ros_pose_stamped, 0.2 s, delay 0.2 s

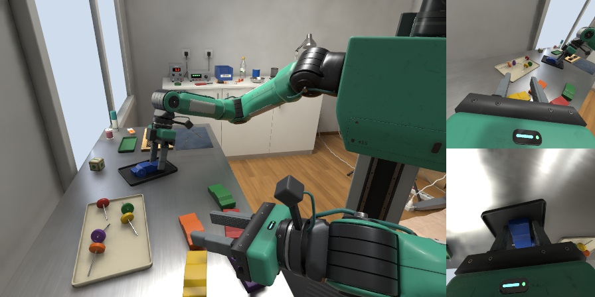R 353 -639 842, 32 2 -95, 29 95 11, 52. L 610 -237 960, 6 -97 -23, -100 -6 0, 44. Camera 861 -51 1238, -77 -49 -41, -55 84 2
right_pose: {position: {x: 0.3528, y: -0.6388, z: 0.8420}, orientation: {x: 0.154, y: 0.975, z: 0.033, w: 0.160}}
right_gripper: {position: 0.0521}
left_pose: {position: {x: 0.6098, y: -0.2369, z: 0.9600}, orientation: {x: 0.574, y: -0.536, z: 0.450, w: 0.425}}
left_gripper: {position: 0.0436}

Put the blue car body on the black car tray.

right_pose: {position: {x: 0.3521, y: -0.6385, z: 0.8485}, orientation: {x: 0.154, y: 0.974, z: 0.034, w: 0.160}}
right_gripper: {position: 0.0539}
left_pose: {position: {x: 0.6099, y: -0.2373, z: 0.9597}, orientation: {x: 0.574, y: -0.537, z: 0.450, w: 0.425}}
